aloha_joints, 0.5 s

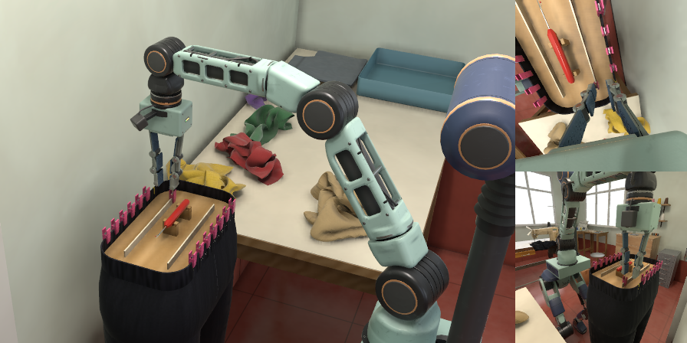R joints 15 32 11 61 -6 87 83, 592 -92 1038, 0 0 -100, 100 3 0, 24. Torso joints 236. Base. Camera -48 1117 1868, 29 -81 -51, -93 -37 6
[0.268, 0.559, 0.189, 1.063, -0.101, 1.525, 1.442, 0.18, 0.236, 0.000, 0.000, 0.000]

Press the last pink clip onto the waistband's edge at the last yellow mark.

[0.287, 0.518, 0.187, 1.147, -0.093, 1.485, 1.427, 0.18, 0.236, 0.000, 0.000, 0.000]
